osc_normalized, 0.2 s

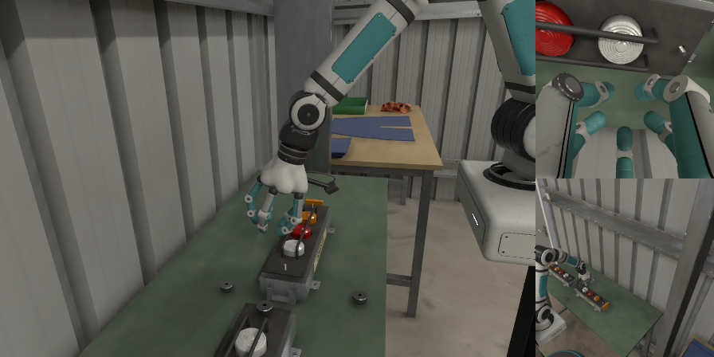R 559 152 121, 30 8 -95, 66 70 27, 44, tips 0 -30 146, 28 -9 146, 17 24 146, -18 24 146, -28 -9 146. Base. Camera 338 824 490, 29 -89 -35, -95 -30 -4

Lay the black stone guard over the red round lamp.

[0.085, 0.194, -0.038, -0.106, -0.125, 0.447, 0.45, 0.000, 0.000, 0.000, 0.000, 0.000, 0.000, 0.000, 0.000, 0.000, 0.000, 0.000, 0.000, 0.000, 0.000, 0.000, 0.000, 0.000, 0.000]
